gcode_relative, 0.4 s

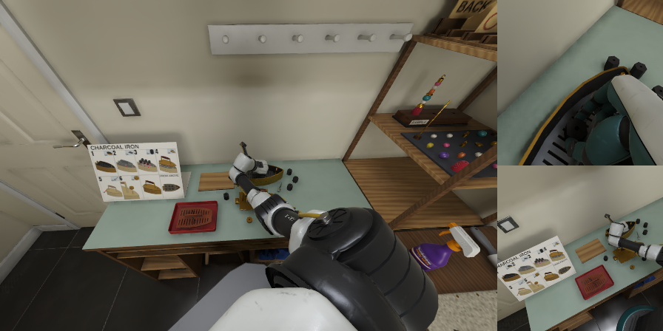R 508 -527 56, 37 -17 -91, -47 -88 -2, 11, tips 15 28 124, 15 64 125, 6 45 63, -10 42 56, -22 42 51. Base. Camera 53 -58 761, 53 -46 -72, -66 -75 0

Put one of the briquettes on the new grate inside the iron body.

G91 G1 X-0.4 Y0.7 Z-0.9 A0.0 B0.0 C0.0 S0.0
M100 (thumb) 1.0 -2.9 0.4
M100 (index) 0.2 2.4 0.4
